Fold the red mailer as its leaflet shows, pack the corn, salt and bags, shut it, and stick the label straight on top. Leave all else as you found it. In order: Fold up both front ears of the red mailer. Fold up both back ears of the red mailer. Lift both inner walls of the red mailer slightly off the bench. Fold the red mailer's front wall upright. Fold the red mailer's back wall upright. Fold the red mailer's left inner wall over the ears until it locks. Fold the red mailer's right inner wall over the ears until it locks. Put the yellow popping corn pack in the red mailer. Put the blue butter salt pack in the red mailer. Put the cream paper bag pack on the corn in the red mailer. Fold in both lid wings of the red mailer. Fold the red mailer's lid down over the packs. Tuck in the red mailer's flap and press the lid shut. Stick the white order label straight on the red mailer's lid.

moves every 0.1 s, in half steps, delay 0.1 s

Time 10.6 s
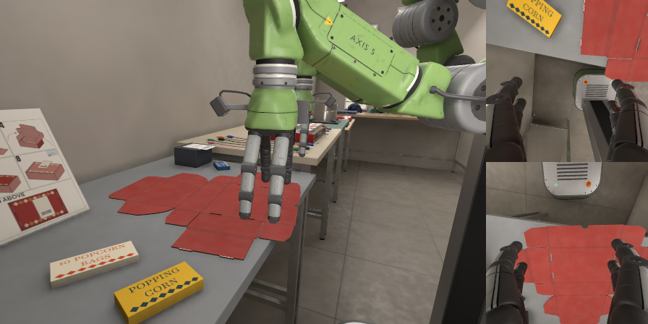C516 R539540431500600500474500403126t518426647i518574647m482574647r482426647e609505445 L511540342500600500526500597126t518574647i518426647m482426647r482574647e583505350

hold
hold
hold
hold
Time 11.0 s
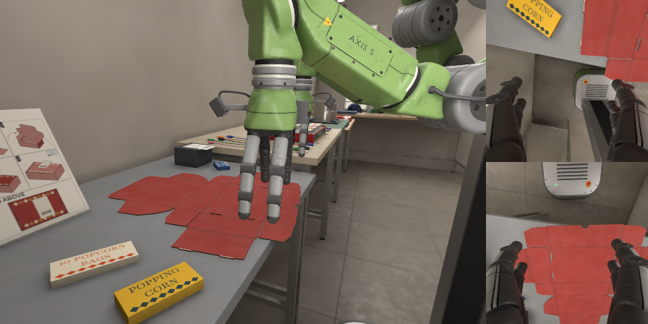C516 R539540431500600500474500403126t518426647i518574647m482574647r482426647e609505445 L511540342500600500526500597126t518574647i518426647m482426647r482574647e583505350

hold
hold
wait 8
Rt500504500i500496500m500496500r500504500 L499502513501532502500t500495500i500505500m500505500r500495500
Rt500510500i500490500m500490500r500510500 L500506524502558504500t500490500i500510500m500510500r500490500
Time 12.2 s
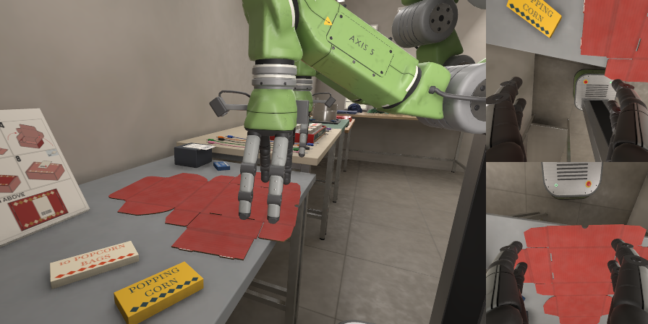C516 R539540431500600500474500403126t518427647i518573647m482573647r482427647e609505445 L511541343500600500534500594126t518573647i518427647m482427647r482573647e582506350

Rt500512500i500489500m500489500r500511500 L502506519501544502500t500488500i500512500m500512500r500488500
Rt500510500i500489500m500489500r500511500 Lt500490500i500511500m500511500r500489500
Rt500507500i500489500m500489500r500511500 L501498502500502500500t500493500i500511500m500511500r500489500
Rt500505500i500489500m500489500r500511500 Lt500495500i500511500m500511500r500489500
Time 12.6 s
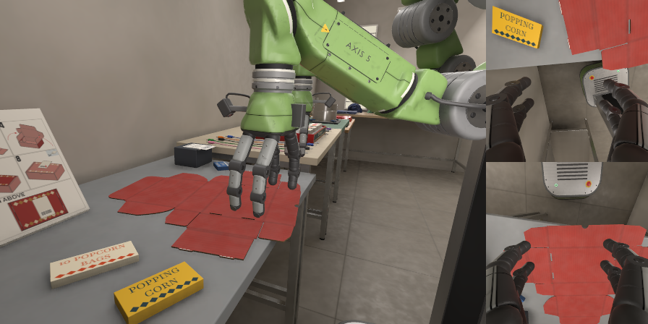C516 R539540431500600500474500403104t518440647i518560647m482560647r482440647e609505445 L511542345499600501552500586104t518560647i518440647m482440647r482560647e583507351

Rt500505500i500489500m500489500r500511500 Lt500495500i500511500m500511500r500489500
Rt500506500i500489500m500489500r500511500 Lt500494500i500511499m500511499r500489499
Rt500507499i500489495m500489495r500511495 L504498500t500493500i500511495m500511495r500489495
Rt500508500i500489491m500489491r500511491 Lt500492500i500512490m500512490r500488490
